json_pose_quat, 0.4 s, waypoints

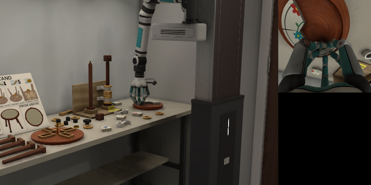R 529 -84 798, 1 0 -100, 43 90 0, 37, tips 0 -26 145, 24 -10 146, 14 24 146, -13 22 145, -22 -9 146. Camera -1083 1571 1260, 69 -70 -17, -71 -70 1
{"arm": {"position": [0.529, -0.084, 0.798], "rotation": [0.003, 0.219, 0.976, 0.000], "gripper": 0.037, "thumb": [0.000, -0.026, 0.145], "index": [0.024, -0.010, 0.146], "middle": [0.014, 0.024, 0.146], "ring": [-0.013, 0.022, 0.145], "little": [-0.022, -0.009, 0.146]}}

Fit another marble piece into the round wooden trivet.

{"arm": {"position": [0.530, -0.084, 0.798], "rotation": [0.001, 0.214, 0.977, -0.003], "gripper": 0.038, "thumb": [0.000, -0.031, 0.146], "index": [0.026, -0.009, 0.145], "middle": [0.017, 0.024, 0.145], "ring": [-0.017, 0.024, 0.145], "little": [-0.027, -0.009, 0.145]}}
